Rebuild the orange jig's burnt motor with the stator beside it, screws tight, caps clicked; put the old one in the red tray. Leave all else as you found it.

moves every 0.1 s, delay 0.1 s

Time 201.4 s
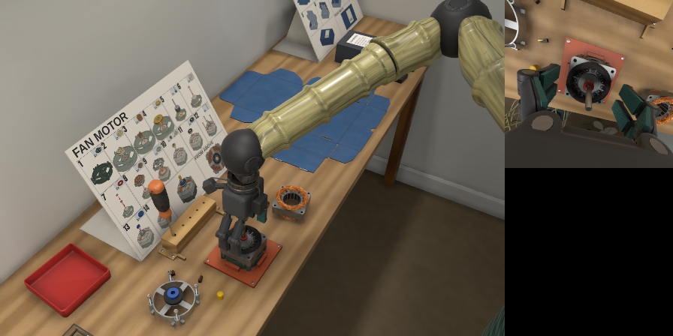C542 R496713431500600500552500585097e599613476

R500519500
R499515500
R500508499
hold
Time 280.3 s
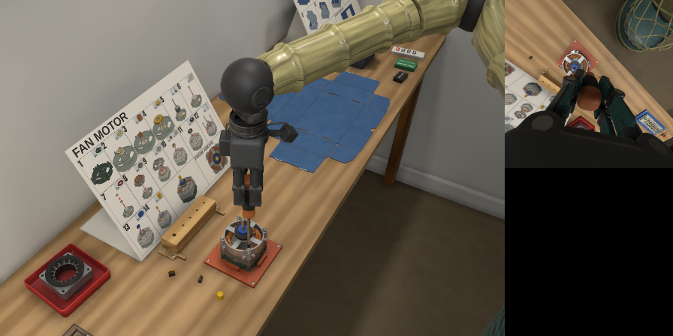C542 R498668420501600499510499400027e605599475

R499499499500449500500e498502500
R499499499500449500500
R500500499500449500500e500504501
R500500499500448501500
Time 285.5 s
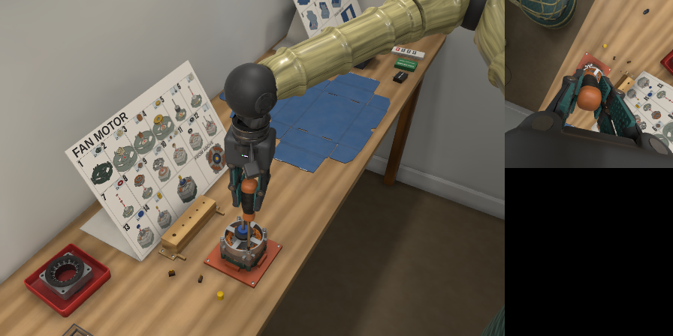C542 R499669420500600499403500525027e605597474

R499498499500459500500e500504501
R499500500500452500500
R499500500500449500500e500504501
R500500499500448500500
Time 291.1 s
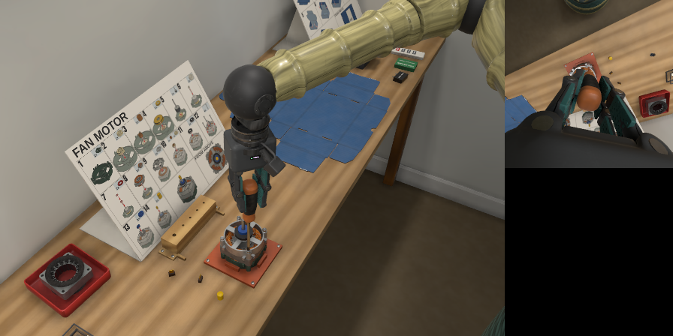C542 R499670420500600500401500486027e605600475

R501499499500536500500
R500493500500515499500
R500492500500492499500e500500500
R500495499500472500500e500502500
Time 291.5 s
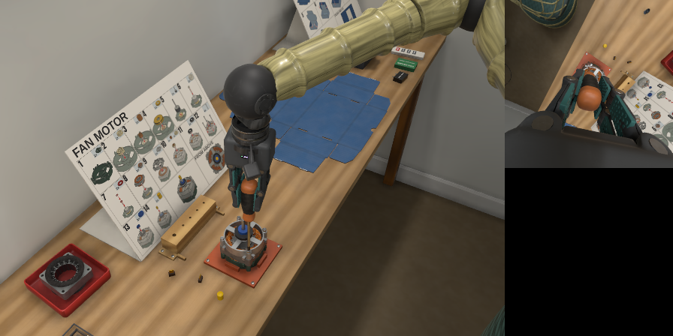C542 R499669420500600500403500525027e605598474

R500499499500459500500e501503501
R499499500500452500500
R499500500500450499500e499504501
R499499500500448499500
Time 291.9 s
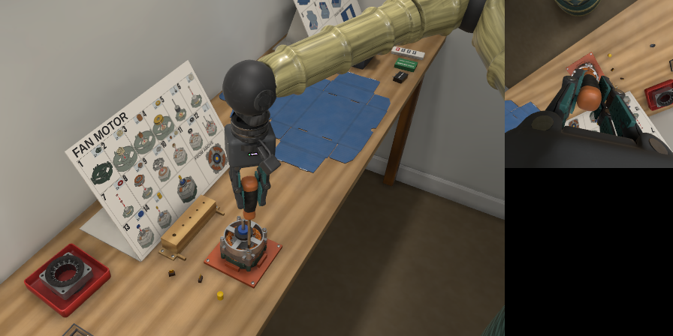C542 R499668420500600500407500463027e605600475

R500500499500448500500e499503500
R500500499500449500500
R500500499500449500500e498504500
R499499499500449500500
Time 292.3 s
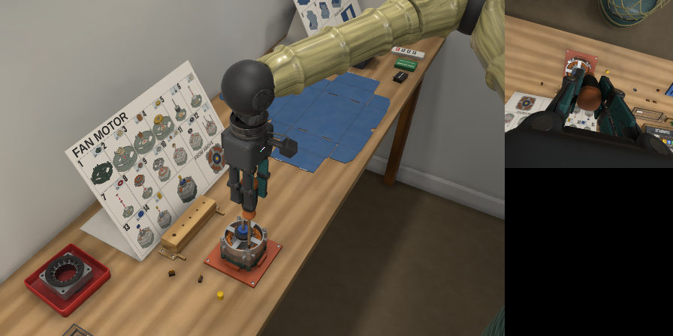C542 R499668420501600500460500408027e604601475

R500500499500448500500e499503500
R500499499500448500500
R500499499500449500500e499503500
R499499499500449500500
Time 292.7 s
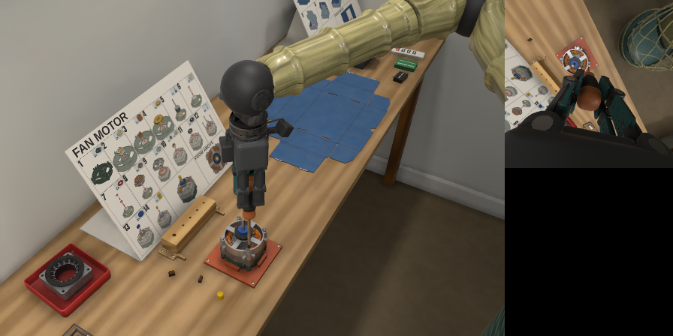C542 R499668419501600500537500407027e604602475

R500500499500449500500e499503500
R500500499500449500500e500506501
R500500499500448500500
R500500500500448500500e500501500
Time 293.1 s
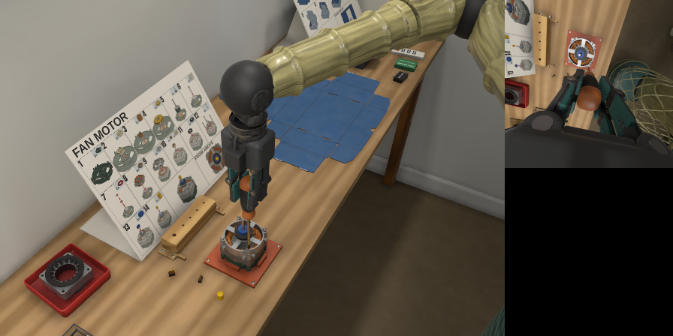C542 R498668419501600500591499459027e604603475

R500499499501448500500e499502500
R500499499501449500500
R500500499500449500500e500503500
R500500499500449499500
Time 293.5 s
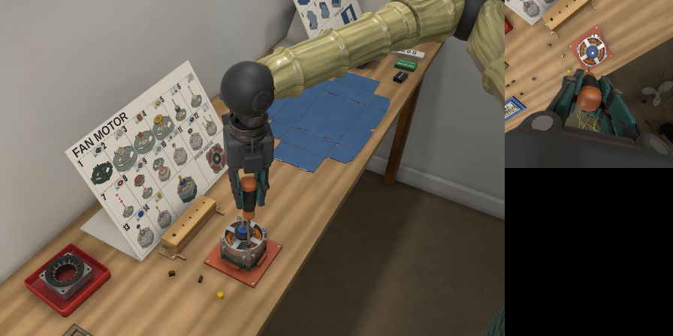C542 R498668419501600501593499536027e604604475

R501500500500448500500e501504500
R500499500500448500500
R501499499500449500500e501503500
R500499499500464500500
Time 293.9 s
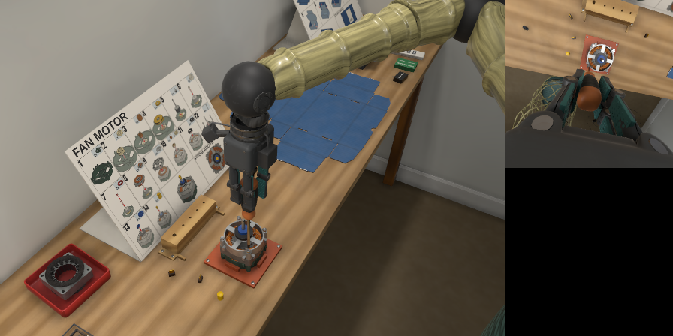C542 R499668419500600501541499591027e604605475

R500500500500485499500
R500500500500497499500
hold
hold
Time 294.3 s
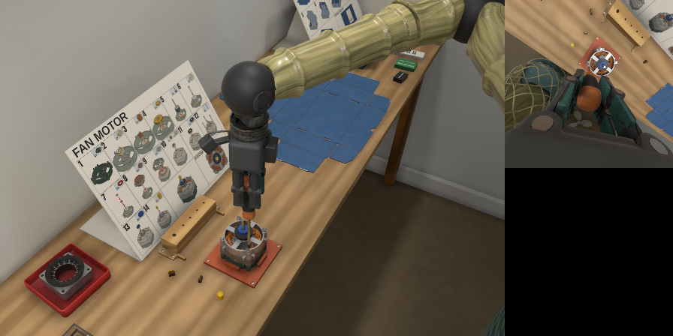C542 R499669419501600501519499598027e604605475

R500500499500500501500
R500503499
R500505499
R500506499
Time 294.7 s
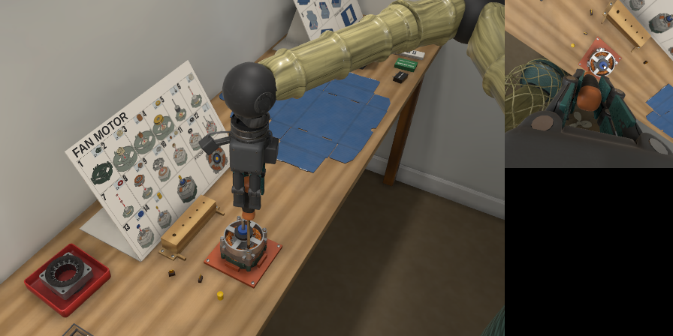C542 R499670419500600501519499598027e605606475

R500504499499515500500e499504500
R500502499499535500500e499504500
R500502499499547500500
R500502499499551500500
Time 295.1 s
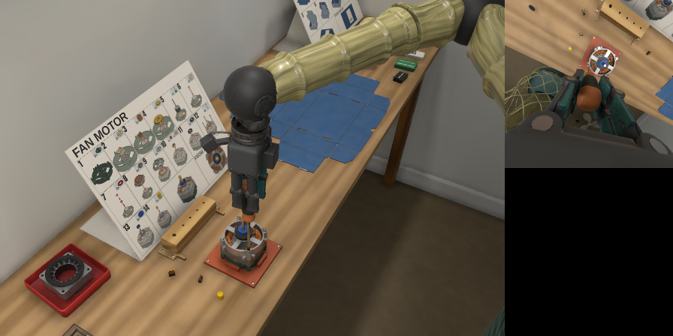C542 R499670419500600501550500586027e605606476

R500502499499551500500e498499499
R499502499499551500500
R499502500499551500500e499502500
R500503500499551500500
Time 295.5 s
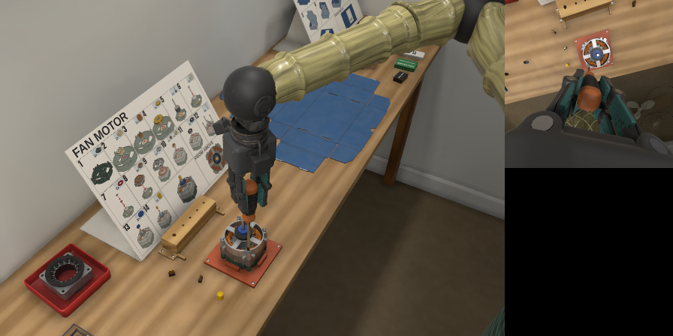C542 R499670419500600501596500528027e604605475

R500503499499551500500
R500503499499551500500e501499500
R500503499499551500500
R500503500499551500500e501500500
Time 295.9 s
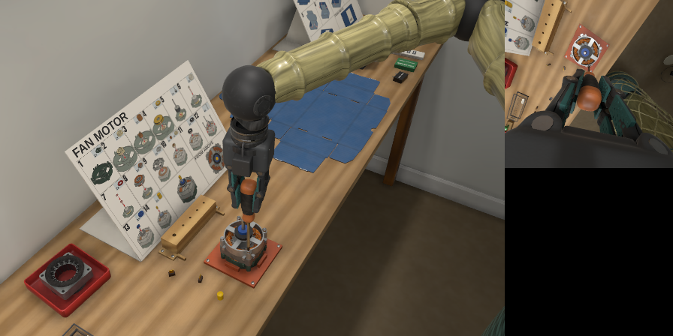C542 R499670419500600501589500454027e604604475

R500503500499551500500
R500503500499551500500e500502500
R500503500499550499500
R500503500499551500500e501500500
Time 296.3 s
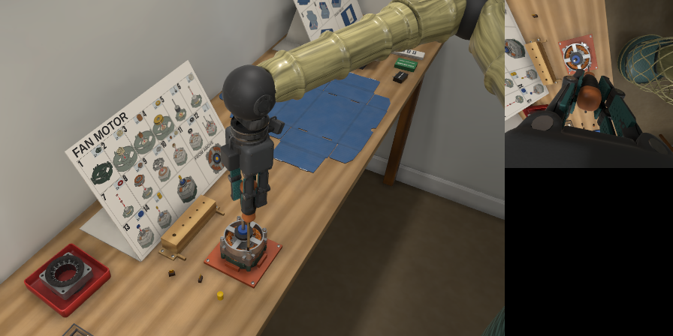C542 R499670419500600500532500405027e605603475

R500503499499551500500
R500503499499551500500e501499500
R500503499499551500500
R500503500499550500500e501501500
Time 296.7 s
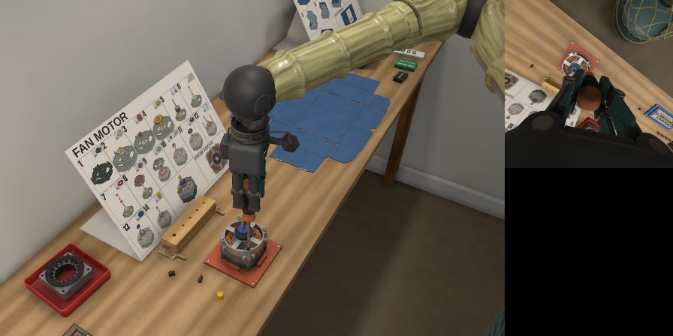C542 R499670419500600500458500409027e605602475

R500503500499551500500
R500503500499551500500e501500500
R500503499499551500500
R500503499499551500500e501500500
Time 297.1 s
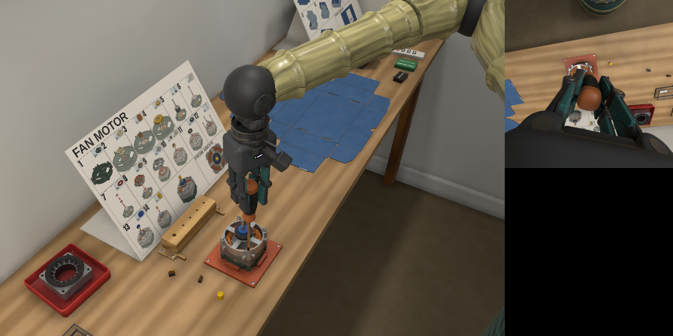C542 R499671420500600500407500462027e605601475

R500503499499551500500
R500500499499541500500e500501500
R500494499499521500500
R500491499500499500500
